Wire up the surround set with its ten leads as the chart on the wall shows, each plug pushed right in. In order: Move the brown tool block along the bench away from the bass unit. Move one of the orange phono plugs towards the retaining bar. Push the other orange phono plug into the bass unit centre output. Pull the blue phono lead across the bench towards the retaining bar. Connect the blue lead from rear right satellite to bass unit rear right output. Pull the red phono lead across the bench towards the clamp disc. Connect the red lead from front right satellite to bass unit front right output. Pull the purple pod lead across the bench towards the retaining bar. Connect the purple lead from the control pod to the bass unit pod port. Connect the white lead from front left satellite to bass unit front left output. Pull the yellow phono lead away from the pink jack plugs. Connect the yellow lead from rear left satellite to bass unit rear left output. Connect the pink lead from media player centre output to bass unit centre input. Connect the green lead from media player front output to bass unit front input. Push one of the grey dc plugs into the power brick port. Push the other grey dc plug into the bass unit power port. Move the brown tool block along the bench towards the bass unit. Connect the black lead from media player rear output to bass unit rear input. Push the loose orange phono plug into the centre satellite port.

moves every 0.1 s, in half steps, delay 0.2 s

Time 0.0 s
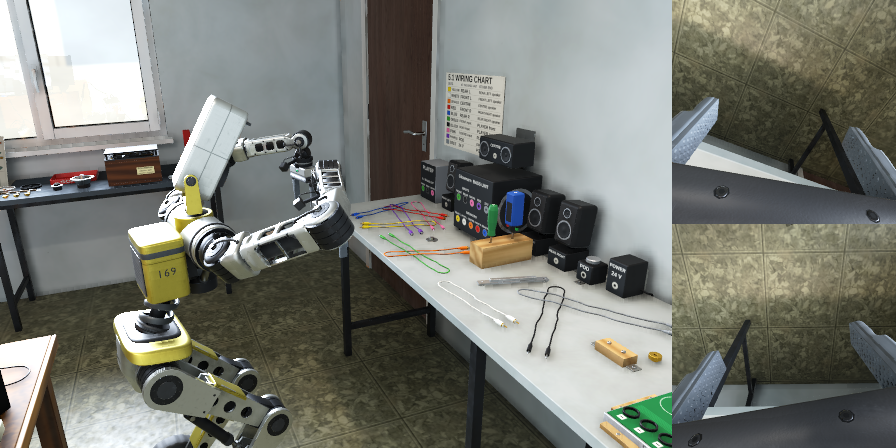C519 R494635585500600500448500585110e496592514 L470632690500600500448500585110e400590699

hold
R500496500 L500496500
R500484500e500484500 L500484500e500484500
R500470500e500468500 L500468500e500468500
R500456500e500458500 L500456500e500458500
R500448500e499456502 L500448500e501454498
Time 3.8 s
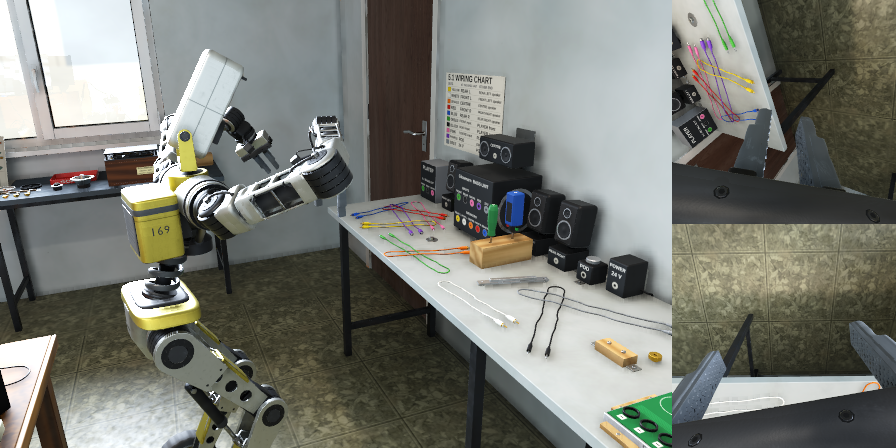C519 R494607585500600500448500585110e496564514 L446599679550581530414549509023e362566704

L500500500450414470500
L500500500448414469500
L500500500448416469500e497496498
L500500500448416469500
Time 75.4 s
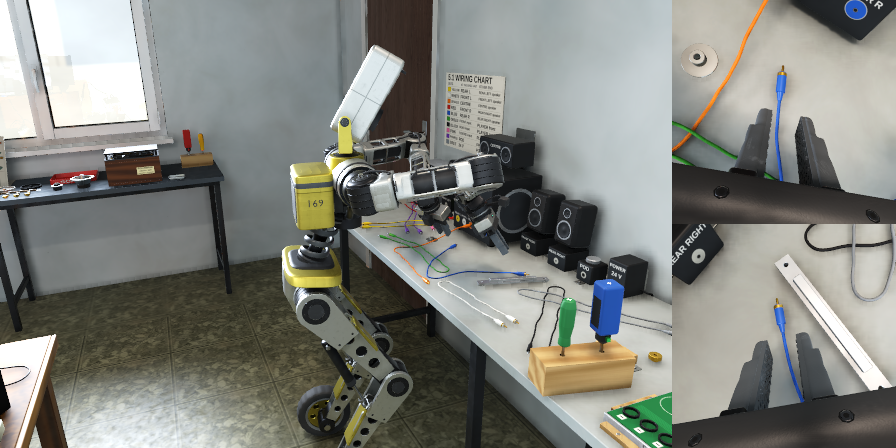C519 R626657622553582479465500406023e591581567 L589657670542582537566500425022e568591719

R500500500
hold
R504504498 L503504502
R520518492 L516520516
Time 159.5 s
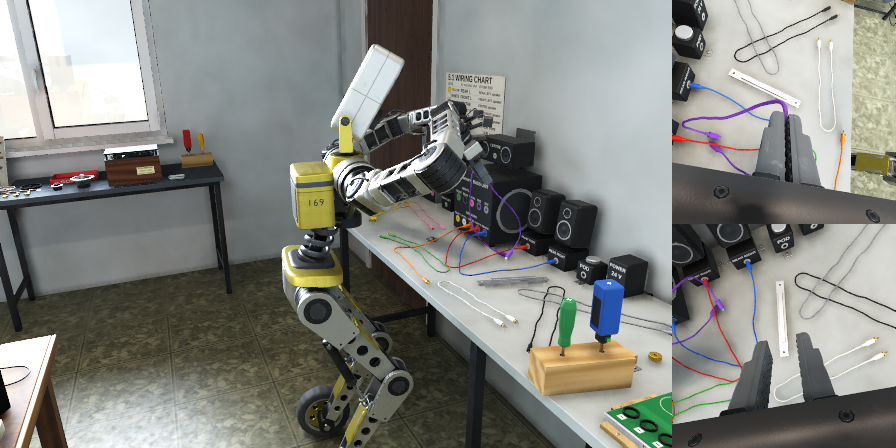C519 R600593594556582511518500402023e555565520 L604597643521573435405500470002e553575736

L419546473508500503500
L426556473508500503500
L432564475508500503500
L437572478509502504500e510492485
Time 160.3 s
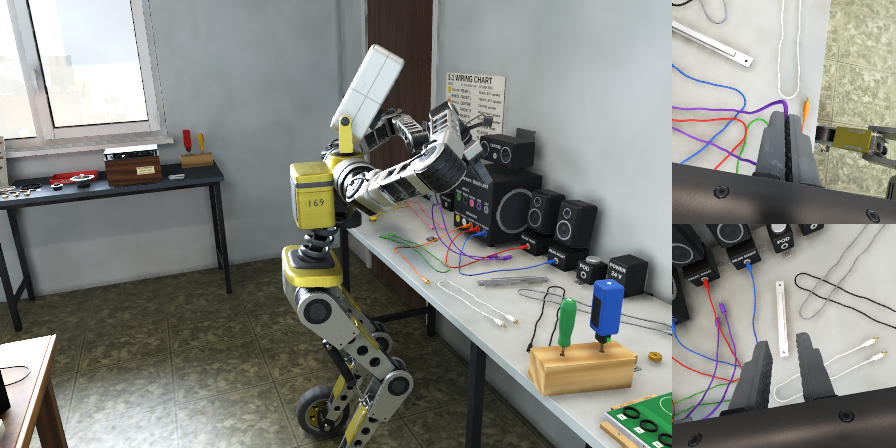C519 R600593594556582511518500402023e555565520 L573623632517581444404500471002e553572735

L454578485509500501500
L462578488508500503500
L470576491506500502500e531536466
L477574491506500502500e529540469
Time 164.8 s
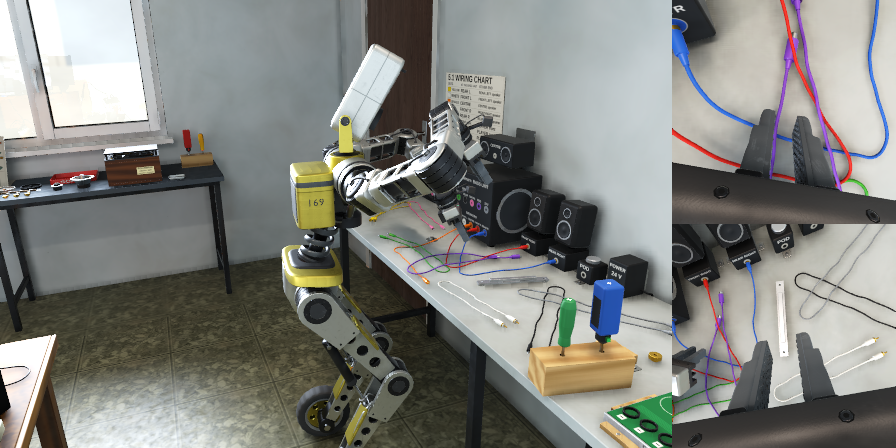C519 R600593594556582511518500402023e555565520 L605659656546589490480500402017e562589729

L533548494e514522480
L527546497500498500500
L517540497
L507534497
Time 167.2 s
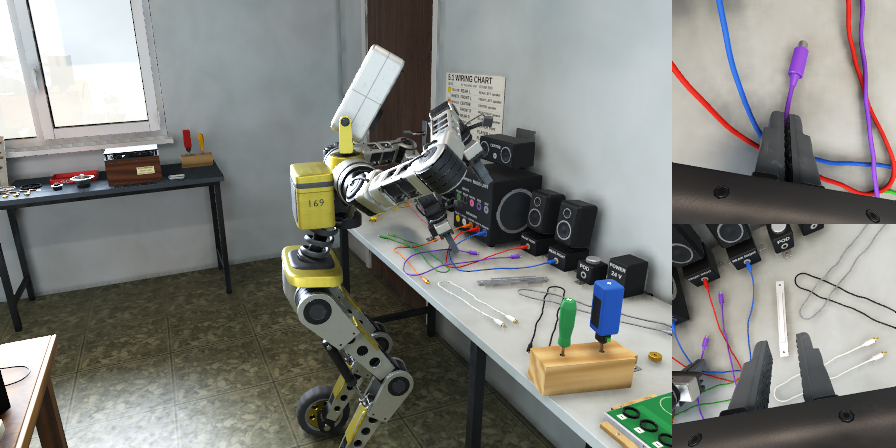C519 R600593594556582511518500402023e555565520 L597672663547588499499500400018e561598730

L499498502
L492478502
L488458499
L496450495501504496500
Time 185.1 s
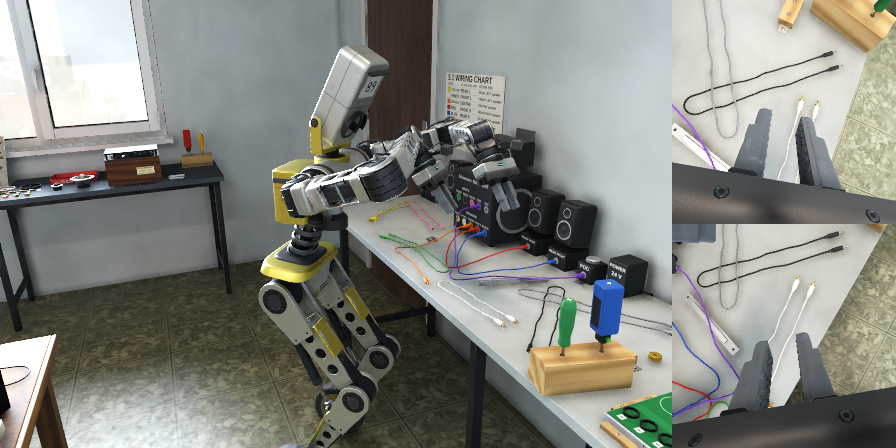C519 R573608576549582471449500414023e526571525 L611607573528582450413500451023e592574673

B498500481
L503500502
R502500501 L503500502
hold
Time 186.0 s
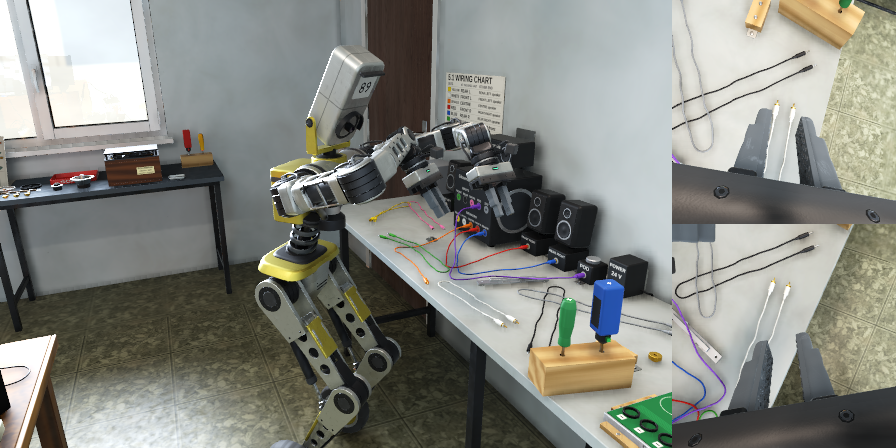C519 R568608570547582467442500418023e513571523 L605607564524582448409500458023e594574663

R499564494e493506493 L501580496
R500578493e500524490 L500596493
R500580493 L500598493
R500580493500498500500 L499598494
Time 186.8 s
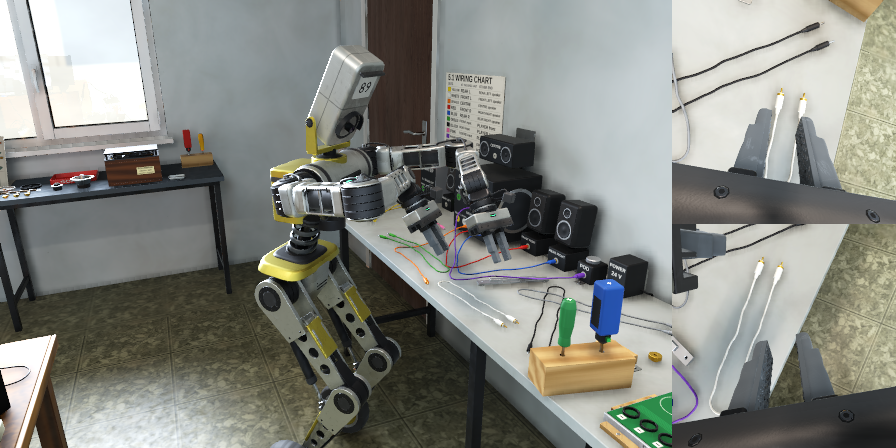C519 R568635568547582467443500418023e514581520 L605640562524582448409500458023e597588662

R501552496e503520499 L499566494e497528491
R499528497e499510497 L499536497
R500508500 L500510500
hold
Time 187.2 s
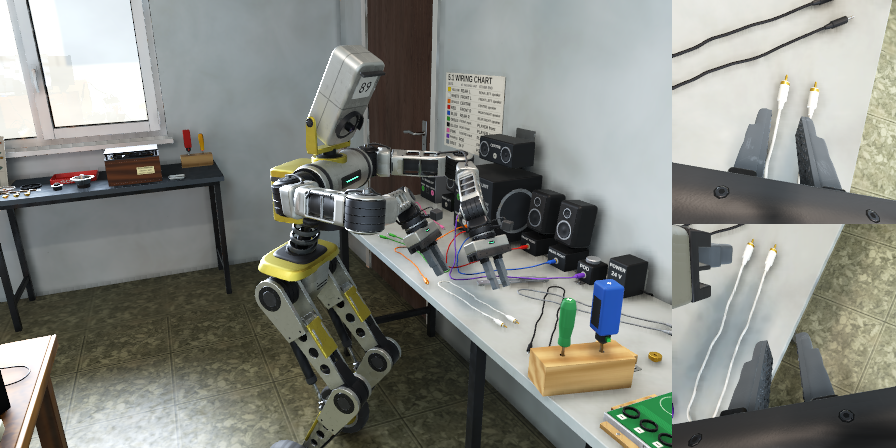C519 R568648567547582467443500418023e515588519 L605657560525582449410500457023e596597660

hold
hold
hold
L511518481
L519538462
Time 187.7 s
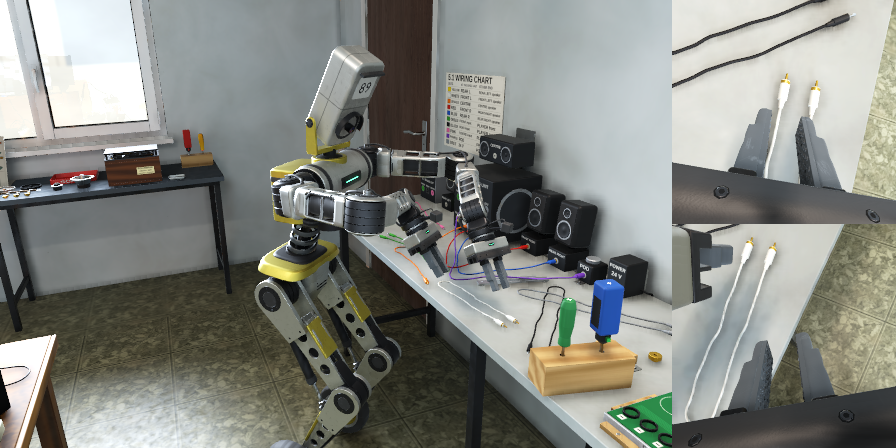C519 R568648567547582467443500418023e515589519 L605657561525582448410500457023e596597659

L519548459500502500500
L517546465
L513542475
L507538483
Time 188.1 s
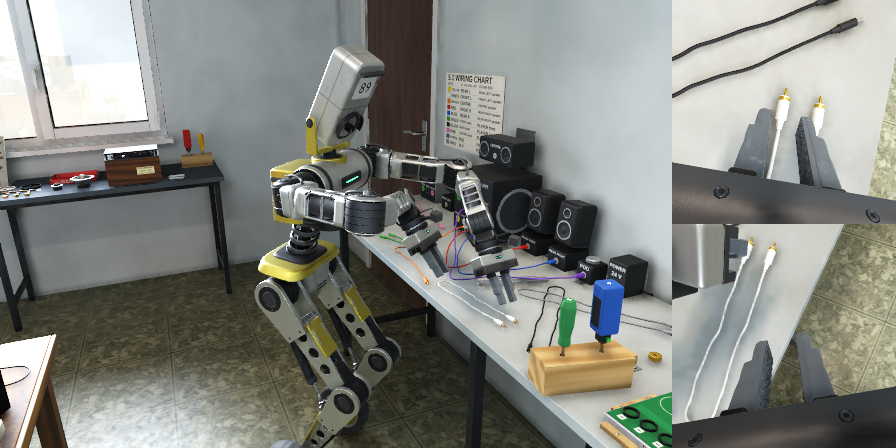C519 R568648567547582467443500418023e515589519 L608665553524582448409500458023e594602653

L503530492
L501520498
L500512500
hold
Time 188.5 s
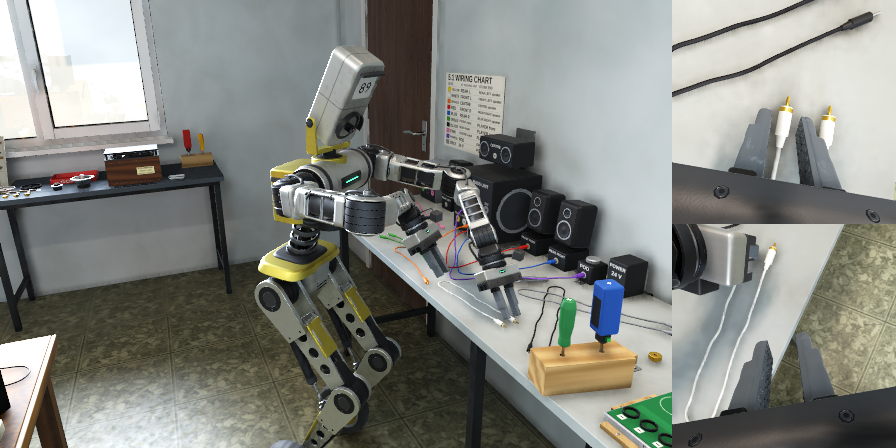C519 R568648567547582467443500418023e515589519 L610673550524582448409500458023e592607648

L500502500
L500502500500500500477
hold
hold
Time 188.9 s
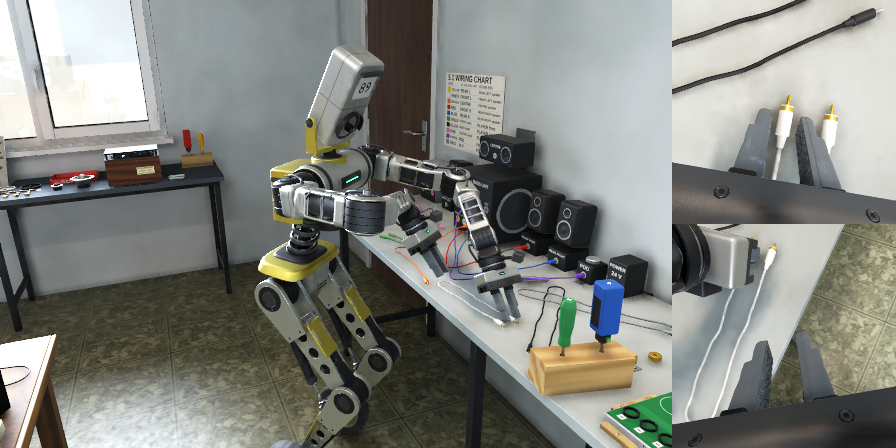C519 R568648567547582467443500418023e515589519 L610674550524582448409500458022e592608648

hold
L499498502
L499472509
R504502498500502500500 L504442519500504500500
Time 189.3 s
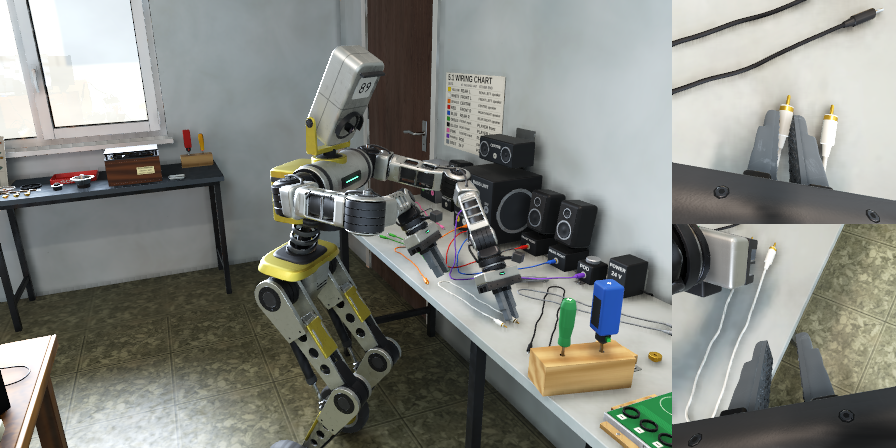C519 R568648567547582467443500418023e515589519 L610674550524582448409500458010e592608648

R528510491500514500500 L517432536500514500500
R554520482500528500500 L530440552500522500500
R566524475500536500500 L543450564499528502500
R566522475500536500500 L548454567502532501500
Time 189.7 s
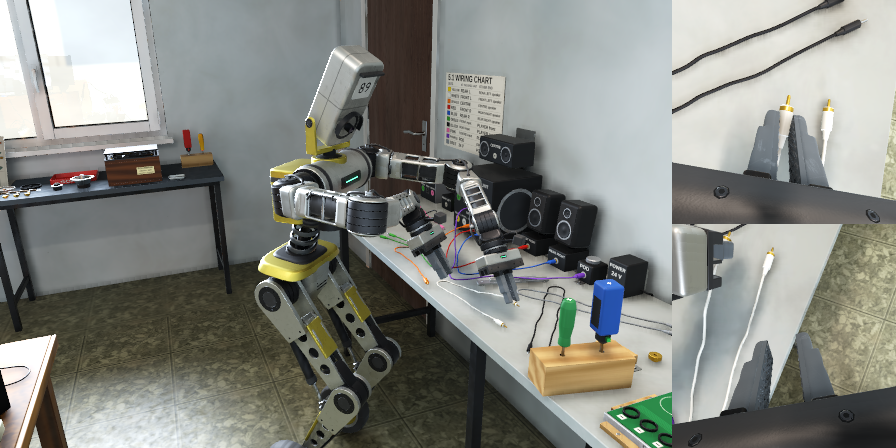C519 R572649565544582464437500422023e516590520 L612662556521582447407501464010e595603654

R566522475500536500500 L550456569500532500500
R566524475500536500500 L547458569500532500500
R562522477498532499500 L543466561500528500500
R553518480499528497500 L533472547500522500500
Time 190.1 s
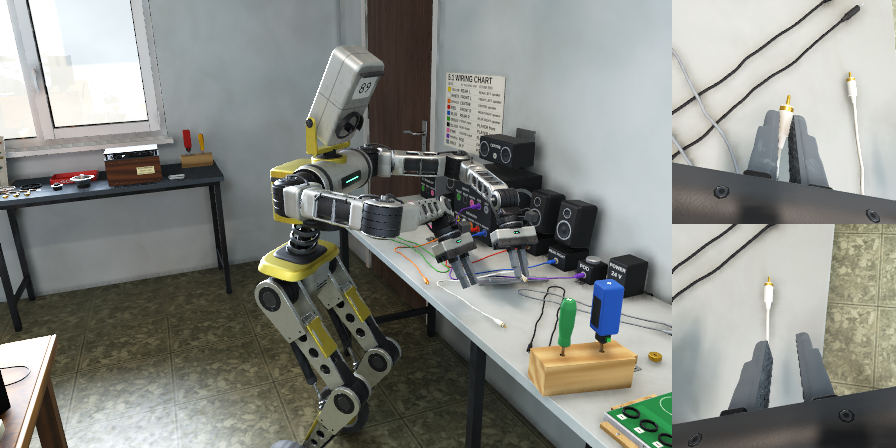C519 R586655560532582453418500443023e525595528 L622652571508582443401500486010e598599670

R531510487501516498500 L516484526500514500500
R511504495
hold
R500500500498500499500 L501502498
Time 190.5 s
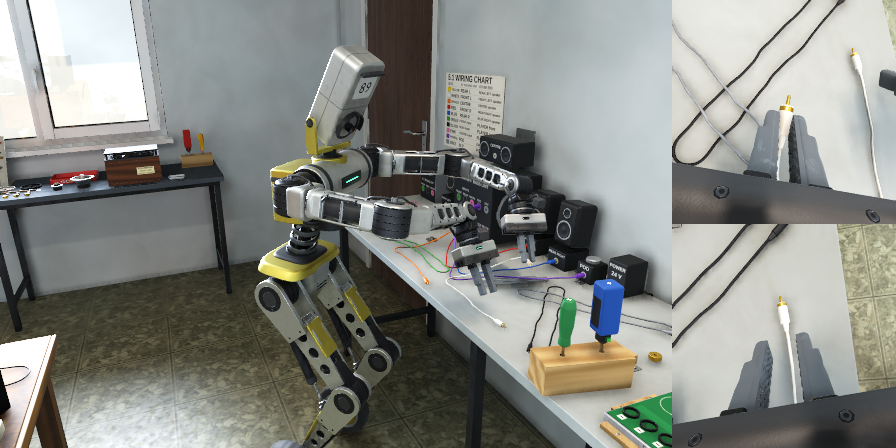C519 R596658556524582449410500457023e531598536 L628647580500582442400499500010e598599677

hold
R500500500500500500500 L500500500
R502502497
R509518480
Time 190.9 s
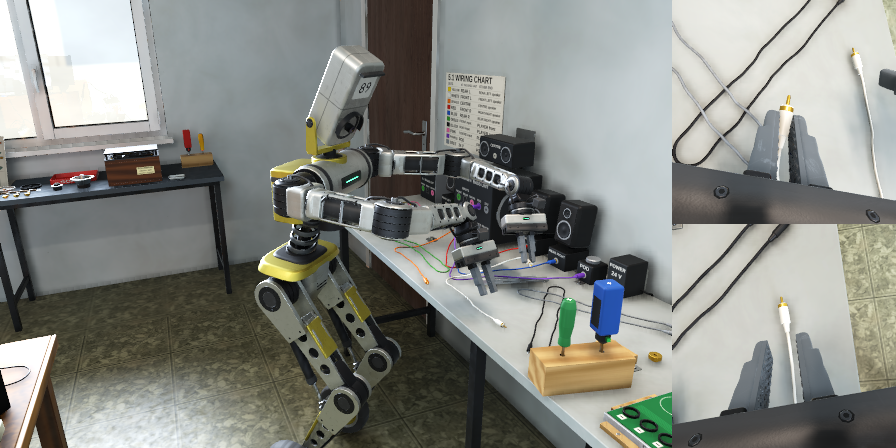C519 R596658556525582448410500457023e531599536 L628647580500582442400500500010e598599677

R516536463500502500500e498512499
R519542459
R518542464500502500500
R511542474
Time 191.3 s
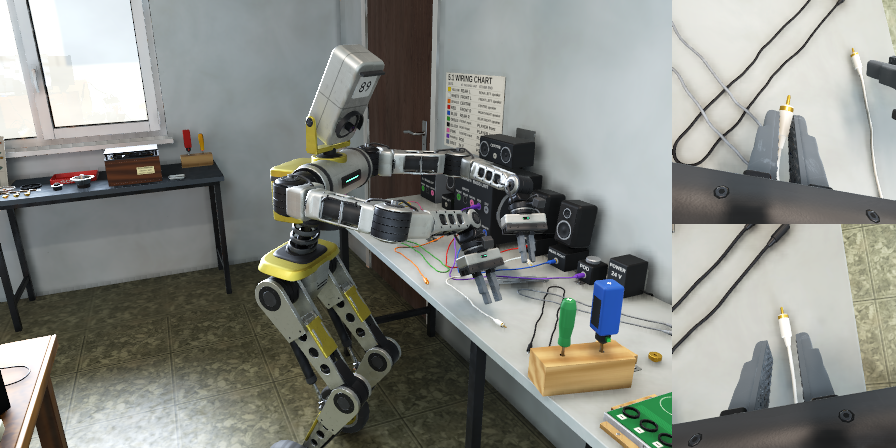C519 R598663551524582448409500458023e530600536 L628647580500582442400500500010e598599677

R506538485
R505528493
R501520498
R500512500
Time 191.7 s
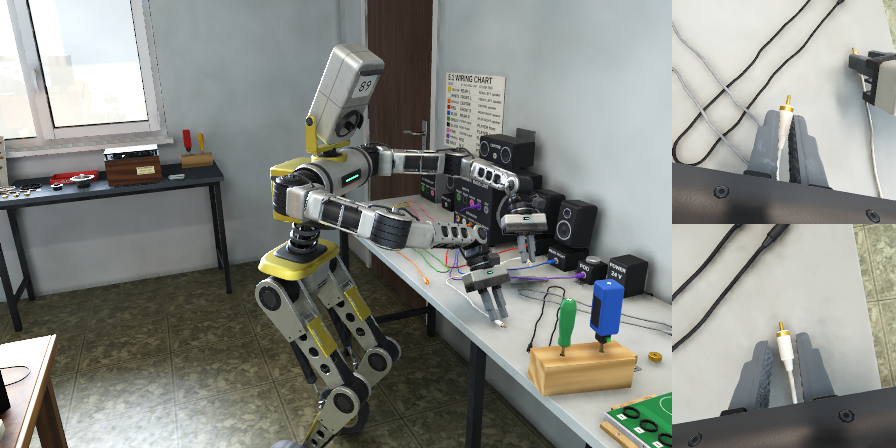C519 R600672546523582448409500459023e530604536 L628647580500582442400500500010e598599677

R500506500
hold
R500502500500500500478
hold
hold
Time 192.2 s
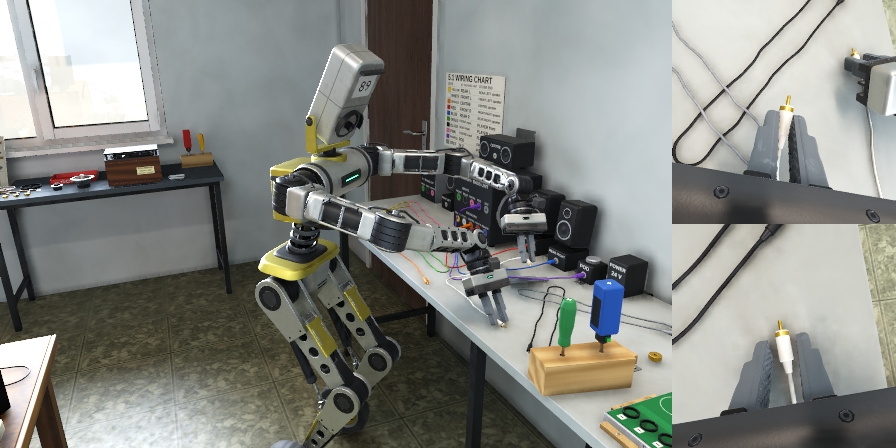C519 R600674546524582448409500458023e530606537 L628647580500582442400500500010e598599677

hold
R499498502 L499496502501498498500
R494468505 L491468513501484498500
R492432509500496500500 L482436526500470500500
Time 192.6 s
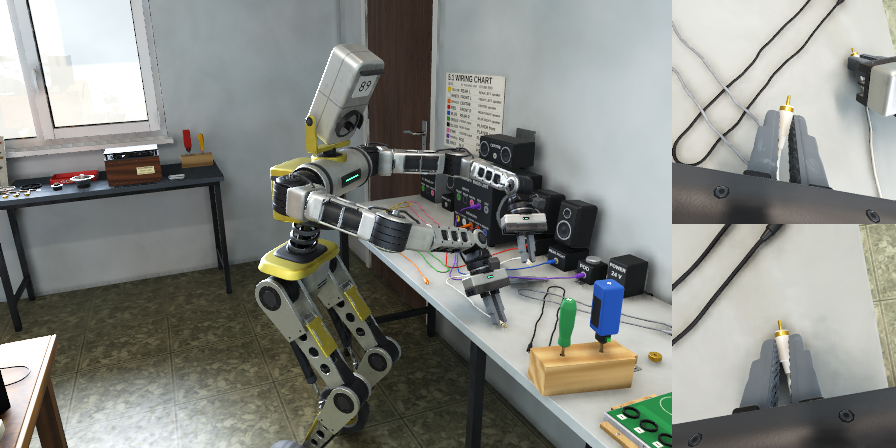C519 R601674546524582448409500458011e530606537 L628647580500582442400500500010e598599677

R485410507500490500500 L477422533500464500500
R479406502500484500500 L477426533502464501500
R472402498500478500500 L477426530501464503500
R468400497500474500500 L476426532499464502500e489452526
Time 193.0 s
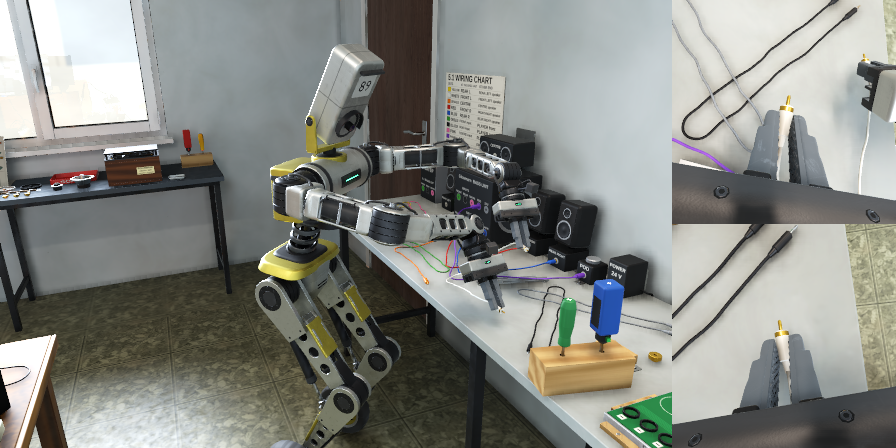C519 R599661547526582449411500455011e528599533 L625636584511582444402501481010e598591684

R468400497500474500500e456440462 L473432535500464500500e487452525
R469400496499474502500e455440466 L473438539502464501500e486458524
R469400496502474501500e451448469 L470444543502464501500
R465404495502474501500e447454471 L466454545500464500500
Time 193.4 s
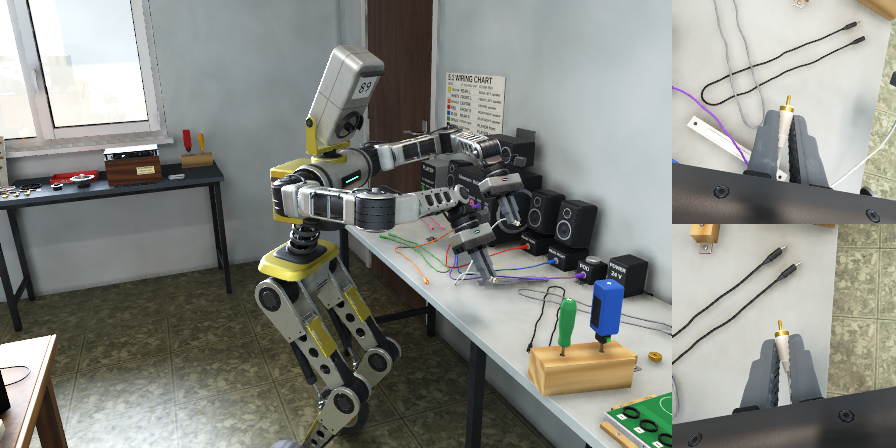C519 R592640547535582454421500439011e520587524 L619620591526582448410500456010e595581691

R455408495500472500500 L463464550500462500500
R445416496500470500500 L461472553500462500500
R428434491500470500500 L456484560501464503500
R413456488499470502500 L453494565501464503500
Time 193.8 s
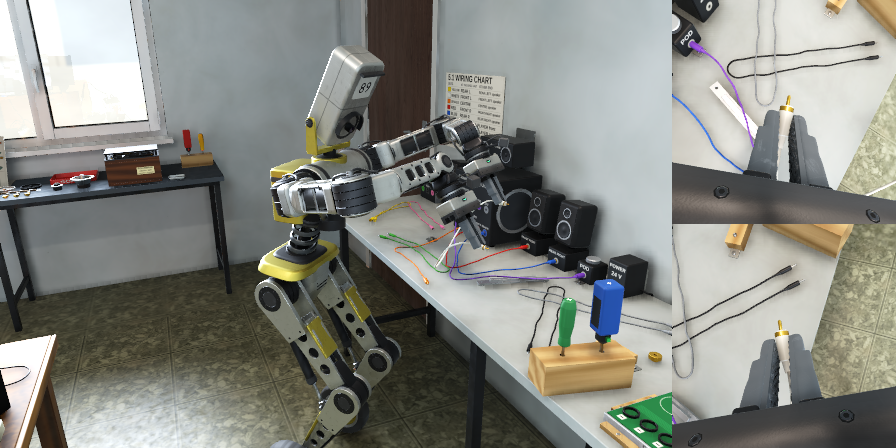C519 R584618546544582463435500424011e507577517 L612609602539582457426500433010e592574697

R403478489499472502500 L450498568502464501500
R400494489500474500500 L450500568502464501500
R412502490502478501500 L454502563500466500500e485484521
R430504493502484501500 L461502553500472500500e485482514
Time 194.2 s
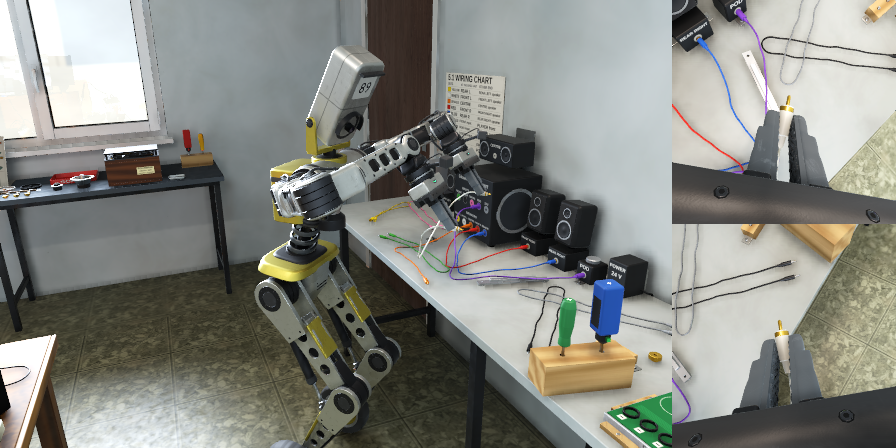C519 R565608544551582473454500411011e487576508 L602607616549582470447500415010e589571703

R461502497501490503500 L478502531502484501500
R487502498 L493502510
R500502500500500500500
hold
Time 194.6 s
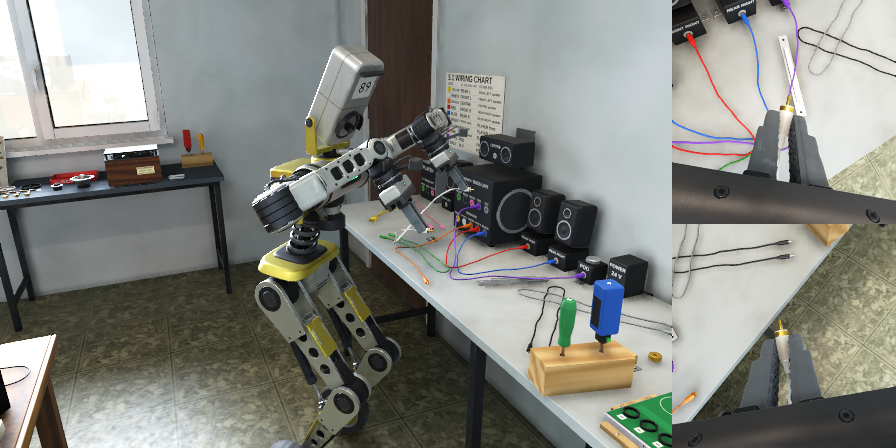C519 R550608543554582480466500406011e470580505 L594607627554582480465500406010e586568706

hold
hold
L500500500 B499500498
B495500490
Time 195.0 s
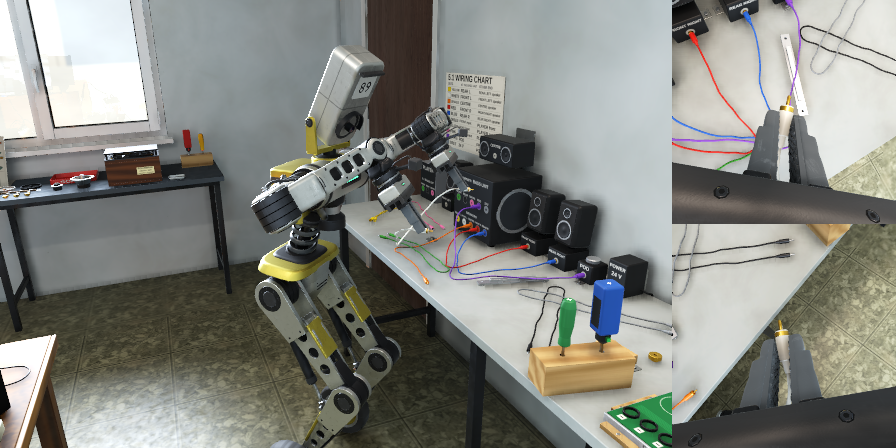C519 R550608543554582480466500406011e469580505 L594607627554582480465500406010e586568706

B488500477
B482501464
R497498498 L497498498 B476501454
B471501444
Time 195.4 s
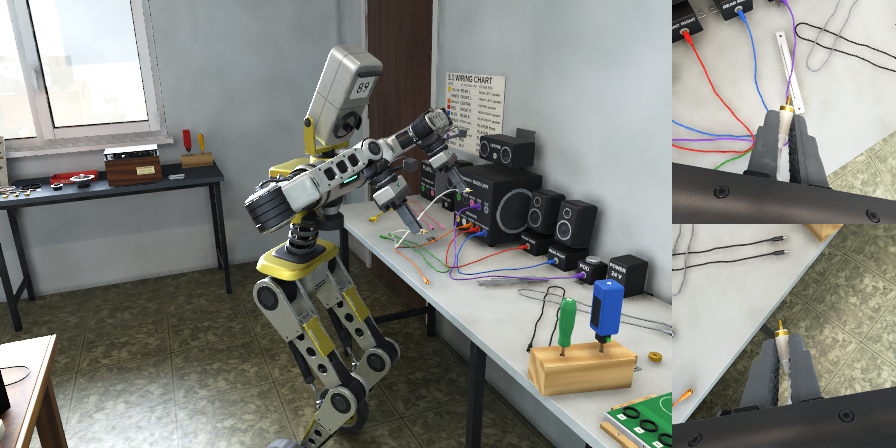C519 R545608542553582479463500407011e463580507 L592607624553582478462500407010e586568704

B467502436
R497500501 B464502430
B462503426
B461503424
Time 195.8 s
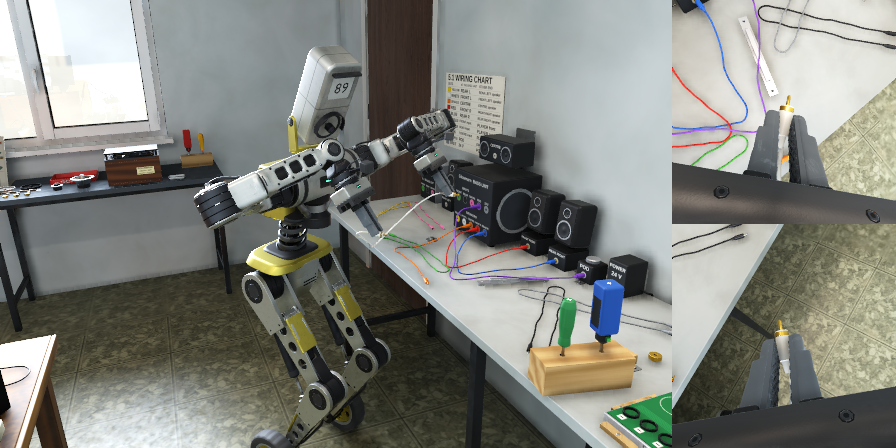C519 R519608540549582470448500415011e432580519 L579607613549582470447500415010e587568693

L500500500 B462503425
B464502428
B466502433
B469502439
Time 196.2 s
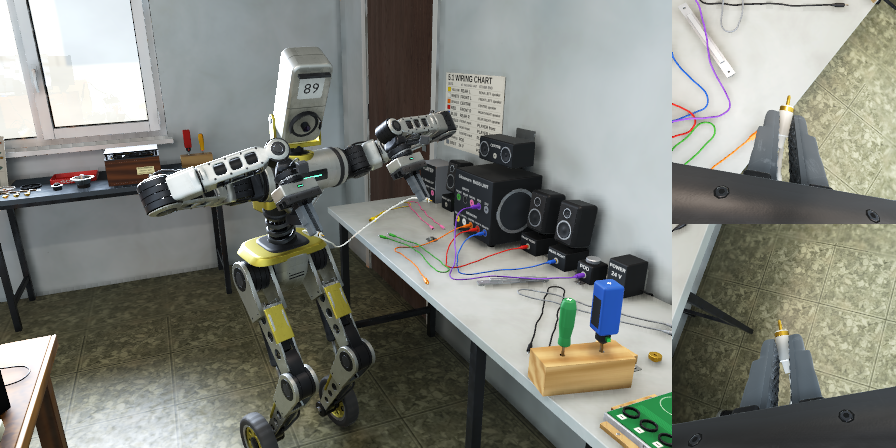C519 R483608545541582460430500429011e394580544 L558607603541582460429500429010e584568678

B473502448
L502500501 B479501458
R503500499 B485500470
B491500482
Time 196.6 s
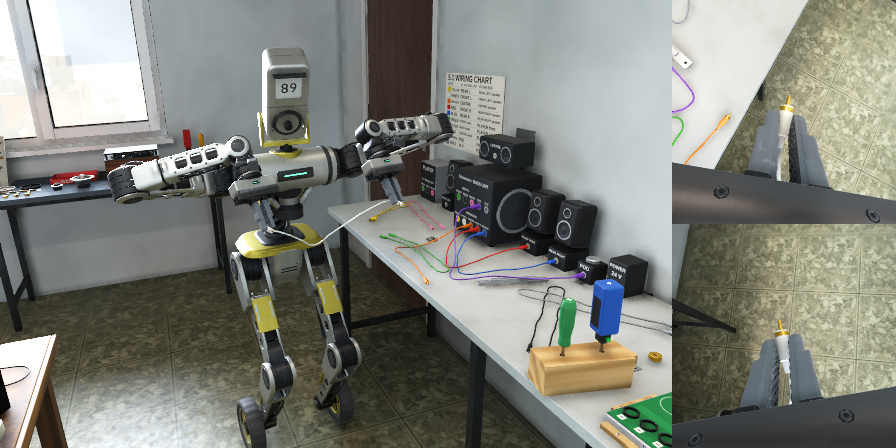C519 R455608555533582453418500443011e367580571 L540607598533582453417500444010e579568667

R503500499 L503502499 B496500494
B493500500
L502500501 B483500501
B471500500
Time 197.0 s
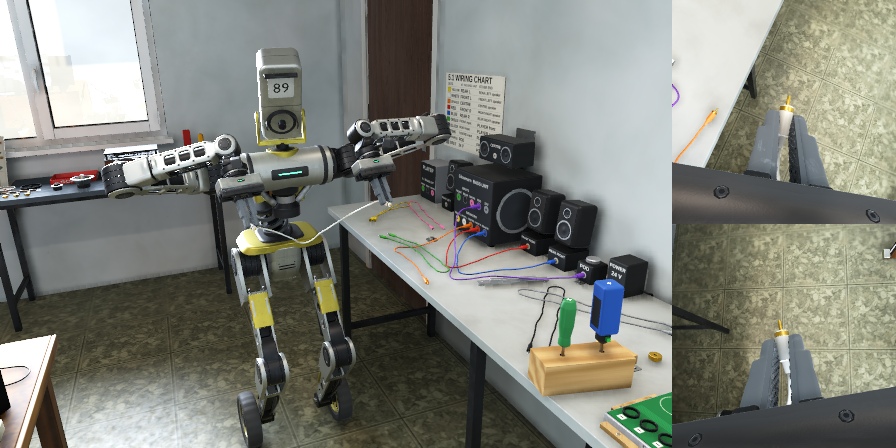C519 R446608559530582451414500448011e360580581 L533607597529582451414500449010e578568663

B461500500
B452500499
L500500500500498500500 B445500499
B439500499
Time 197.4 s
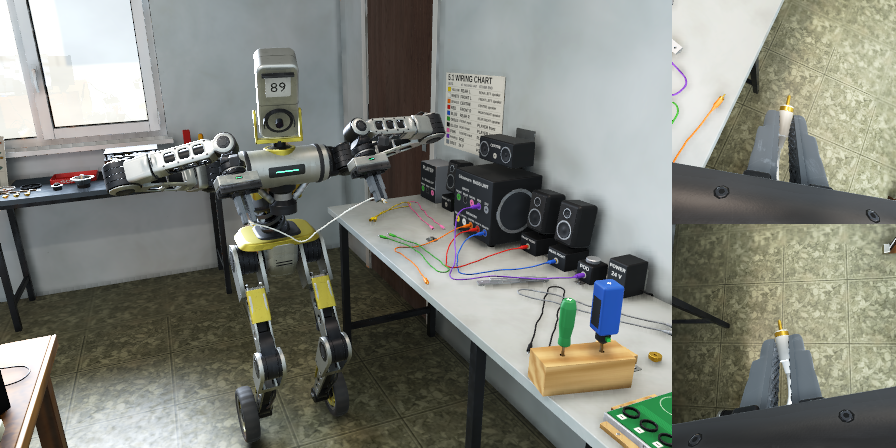C519 R442608569530582451414500448011e356580591 L530607607529582451414500449010e573568674

B436500500
B434500500
B434500499
B437500499
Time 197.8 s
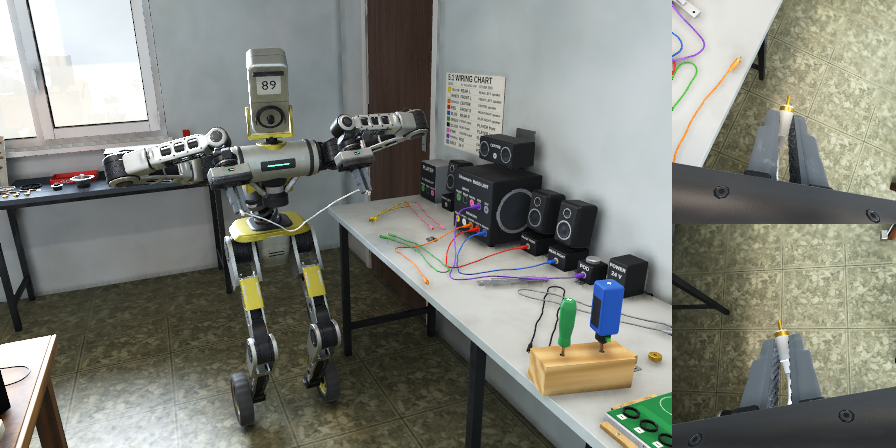C519 R432608594530582451414500448011e346580615 L520607631530582451414500448010e564568698

B441500500
B446500500
B453500499
B462500499
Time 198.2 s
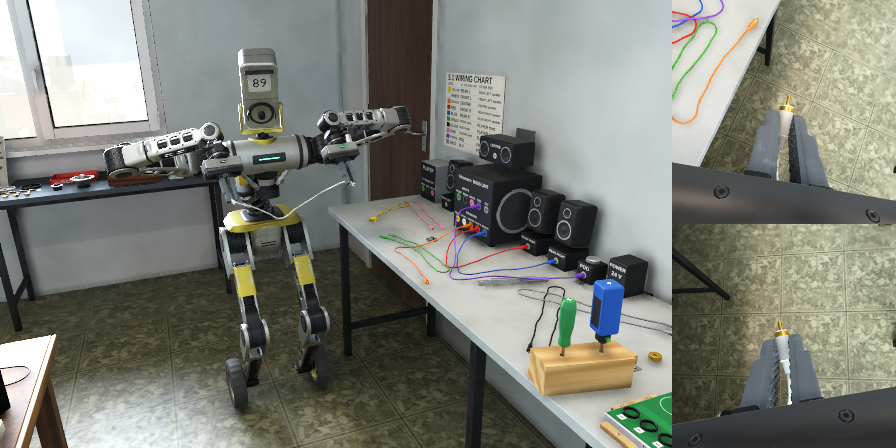C519 R422608620530582451414500449011e336580641 L509607657530582451414500448010e553568724

B472500500
B483500500
hold
B500500504
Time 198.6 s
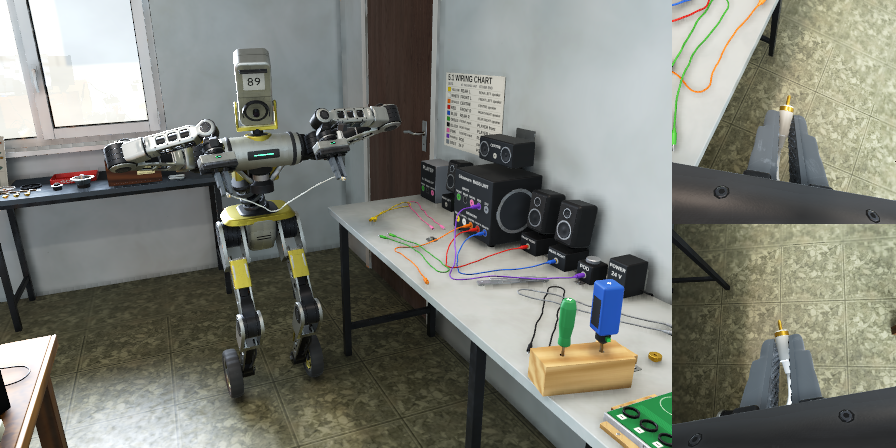C519 R415608636530582451414500449011e329580658 L503607674530582451414500449010e547568740

B503500511
B505500518
B507500526
R503500499 B508500533
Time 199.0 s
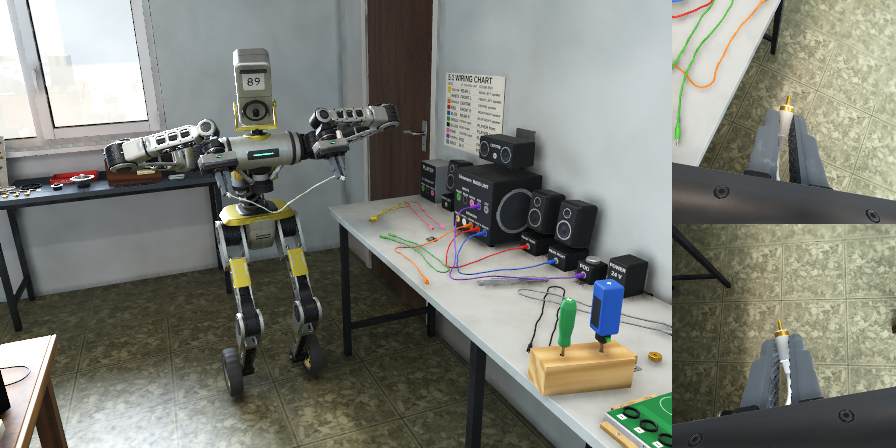C519 R416608637530582451415500447011e330580658 L503607676530582451415500447010e546568743

R503500499 L502500501 B509501540
L501500503 B511501546
B513501553
B515500558
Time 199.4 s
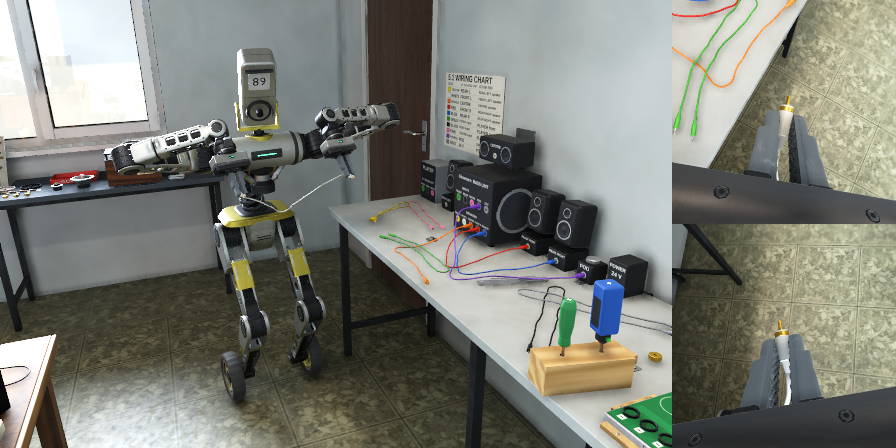C519 R429608634535582454420500439011e341580646 L511607681535582455420500439010e548568752

B516501563
R502500501 B517501568
L502500501 B518501572
B519501575
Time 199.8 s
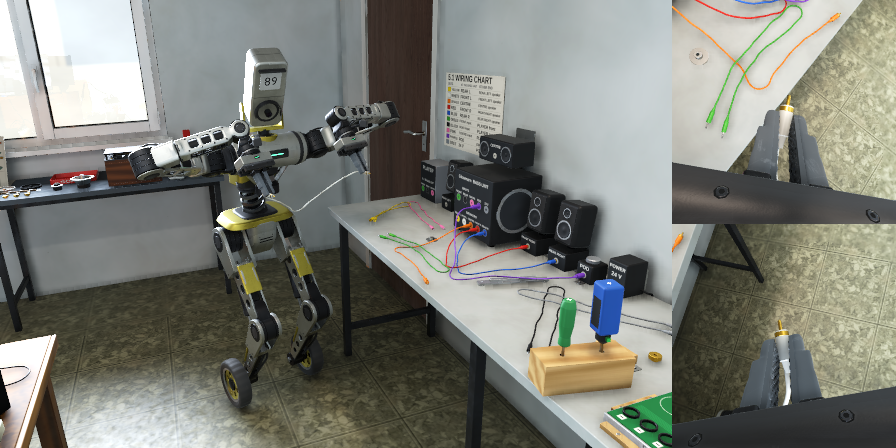C519 R451608631542582461432500427011e363580627 L524607692542582461432500426010e548568768

B519502578
B520502581
B520502582
B521501582
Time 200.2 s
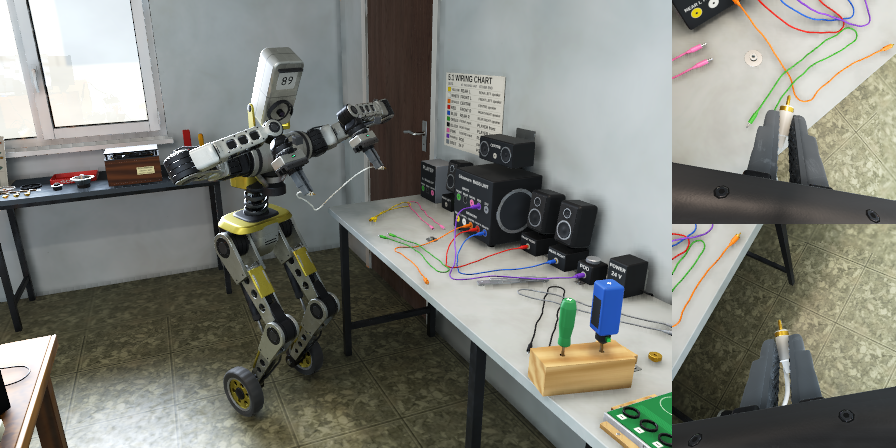C519 R482608634550582472451500413011e396580610 L539607710550582472451500413010e544568789

B521501582
B520502582
B520502580
B520501578
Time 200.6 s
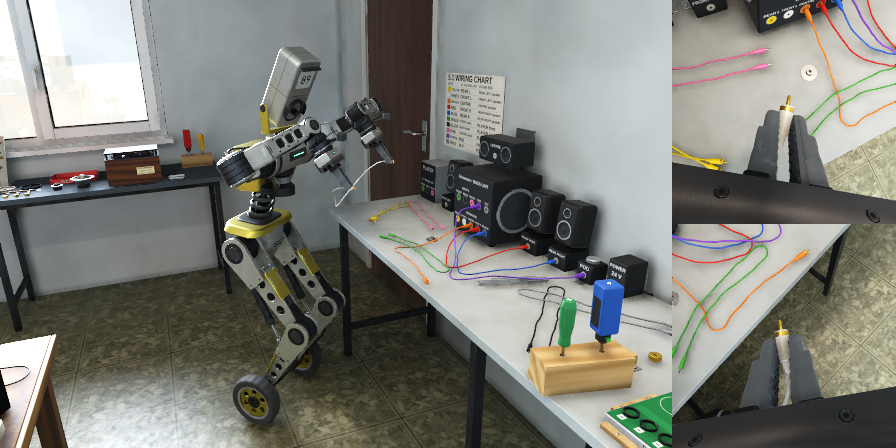C519 R513608644555582485474500403011e436580600 L549607732555582485474500403010e534568811

L500500500 B519501575
B518501572
B517501568
B516501563
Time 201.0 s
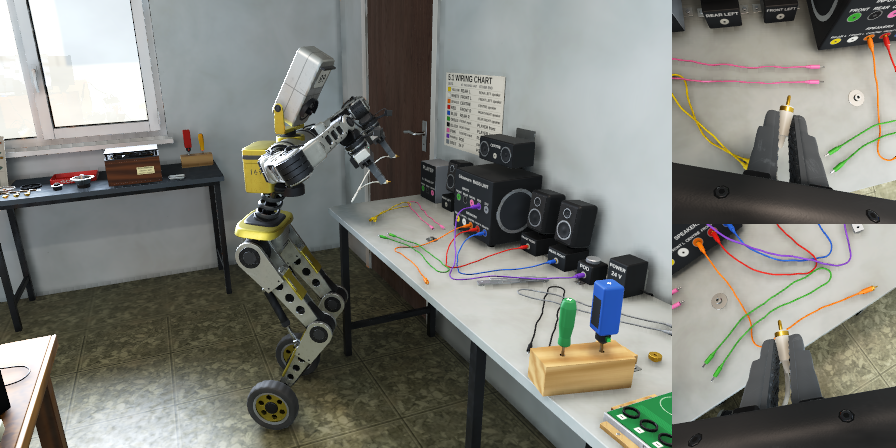C519 R539608662557582499498500400011e475580600 L553607756557582499498500400010e520568828

B514501558
B513501552
B511501546
L501500498 B510500539
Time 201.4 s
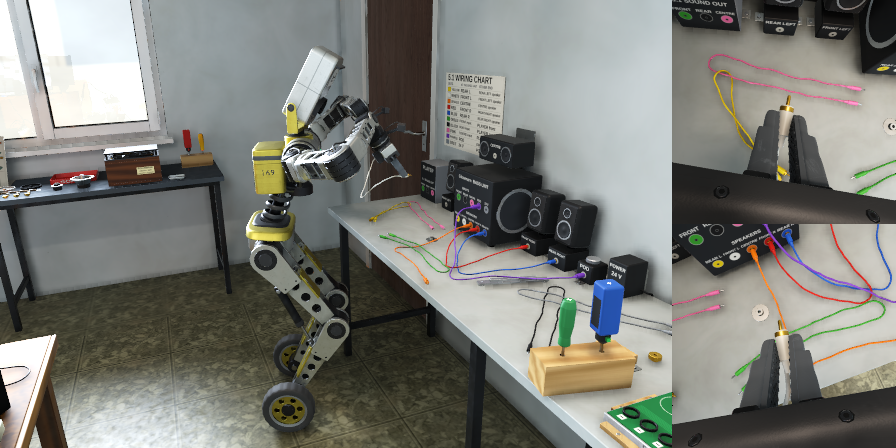C519 R557608680556582510518500402011e507580607 L552607775556582510518500402010e506569840

R499500497 B508500533
R499500497 B507500526
B505500518
R498500499 L501500498 B503500510
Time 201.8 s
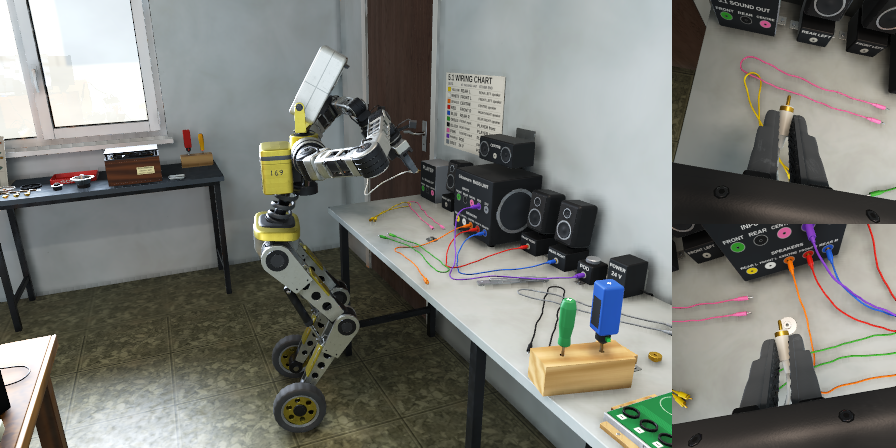C519 R566608693555582517530500405011e525580615 L550607787555582517530500405010e496568845

hold
hold
hold
hold
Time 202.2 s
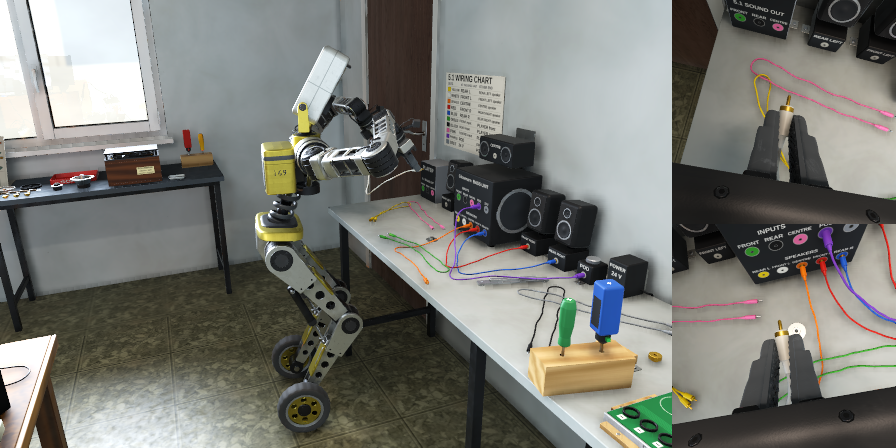C519 R569608697554582519533500406011e530580617 L549607790554582519533500406010e493568847

hold
R528504509 L535500473
R553510518 L570500449
R563522517 L585502437
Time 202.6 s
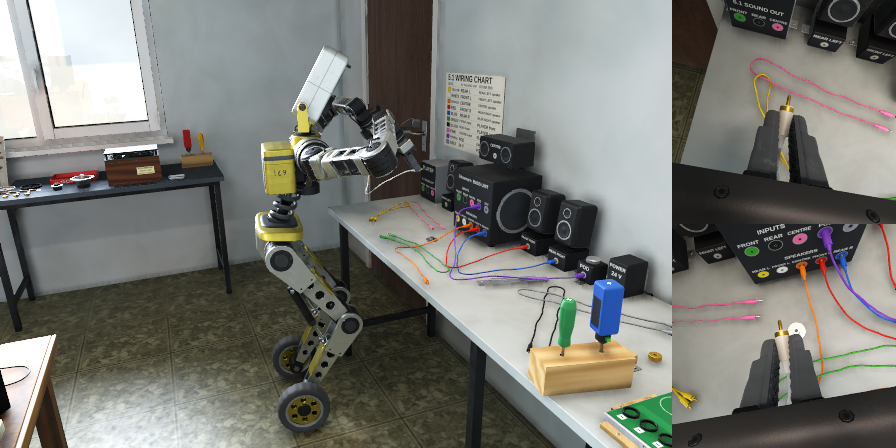C519 R569608697554582519533500406011e530580617 L550607790554582519533500406010e493568846

R556528517 L582502438
R549536517 L580506441
R547544516 L582514442e559496436
R540552513 L579528445
